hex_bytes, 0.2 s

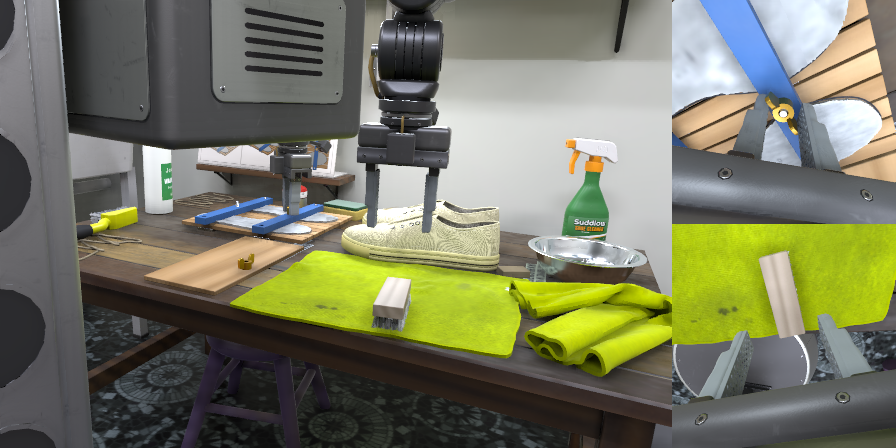R 88 156 674, 0 100 1, 97 0 -24, 60. L -88 244 1135, -1 100 1, 43 1 -90, 27. Base. Camera 291, 1 24 97, 100 -4 0

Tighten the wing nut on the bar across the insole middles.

80080080080080080074A7FE7FD81F803817A1FFFB800800800
